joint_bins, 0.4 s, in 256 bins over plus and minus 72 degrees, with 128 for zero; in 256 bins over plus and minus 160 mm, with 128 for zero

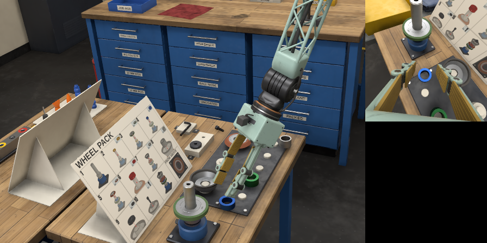R joints -20 37 125 122 21 28, 722 368 87, 34 46 -82, 80 -60 0, 64. Torso joints 145. Camera 239 1397 977, 44 -74 -50, -88 -46 -9

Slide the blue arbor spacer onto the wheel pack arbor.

128 133 128 139 131 116 92 128
